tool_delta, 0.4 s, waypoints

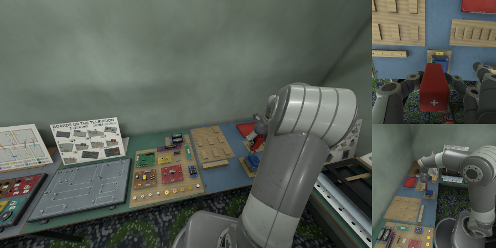R 430 597 480, 2 100 1, 98 -2 18, 35, tips 0 -31 175, 30 95 176, 0 27 177, -30 95 176. Base. Camera 824, 0 68 73, 100 0 0

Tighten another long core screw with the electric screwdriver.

R500499504500500500485t500525491i500500500m500463483r500500500 B500500500
